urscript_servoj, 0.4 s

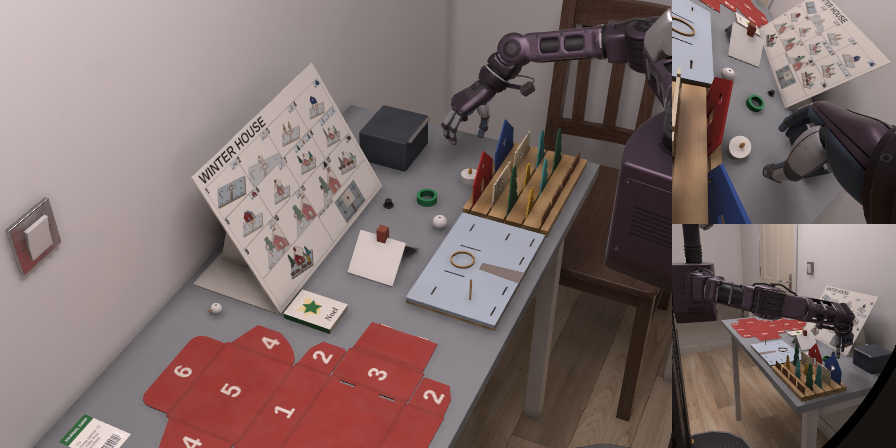R joints 86 58 -101 75 124 -48 -54, 559 -274 91, 3 4 -100, 58 82 5, 50, tips 13 8 105, 20 70 105, 5 71 105, -8 34 56, -18 33 50. Torso joints 632. Base. Camera -273 1215 1242, 49 -61 -63, -80 -59 -5
servoj([1.5076, 1.0184, -1.7564, 1.3083, 2.1639, -0.8319, -0.9464])
rq_move(98)
set_thumb([0.013, 0.008, 0.105])
set_index([0.020, 0.070, 0.105])
set_middle([0.005, 0.071, 0.105])
set_ring([-0.008, 0.034, 0.056])
set_little([-0.018, 0.033, 0.050])
set_torso([0.632])
set_base([0.000, 0.000, 0.0000])

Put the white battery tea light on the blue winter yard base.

servoj([1.4360, 0.9567, -1.6704, 1.2078, 2.2564, -1.0519, -1.2863])
set_middle([0.005, 0.070, 0.105])
set_ring([-0.009, 0.034, 0.055])
set_little([-0.018, 0.033, 0.051])
